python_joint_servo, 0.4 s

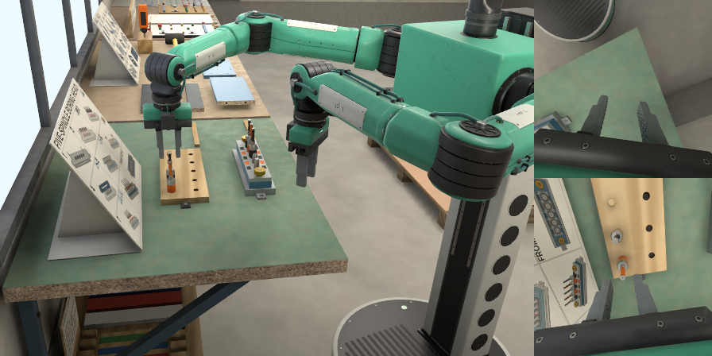R joints 95 36 -98 74 -85 87 -39, 715 -266 127, 0 0 -100, -97 24 0, 29. L joints 94 25 -87 109 95 -93 -145, 502 36 168, 0 0 -100, 76 65 1, 42. Torso joints 620. Base. Camera 1015 911 675, -39 -80 -46, -91 42 4
right.servo_j([1.664, 0.631, -1.711, 1.283, -1.478, 1.513, -0.687])
right.gripper.move(0.029)
left.servo_j([1.644, 0.438, -1.526, 1.908, 1.650, -1.623, -2.533])
left.gripper.move(0.042)
torso.move(0.620)
base.move(0.000, 0.000, 0.000)

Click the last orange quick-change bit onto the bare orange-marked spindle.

right.servo_j([1.646, 0.631, -1.715, 1.283, -1.488, 1.495, -0.686])
left.servo_j([1.643, 0.438, -1.526, 1.906, 1.650, -1.623, -2.534])
